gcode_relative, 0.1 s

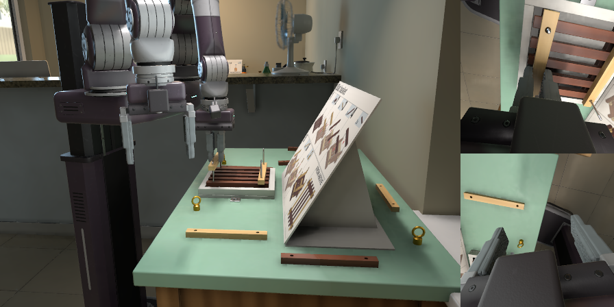R 304 -399 173, 1 0 -100, -82 -57 -1, 94. L 276 -73 83, -1 1 -100, 98 21 0, 15. Base. Camera 647 -975 338, -34 91 -25, 94 34 -2

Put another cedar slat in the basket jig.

T2 G91 G1 X-0.1 Y0.0 Z-3.2 A0.0 B0.0 C0.0 S0.0
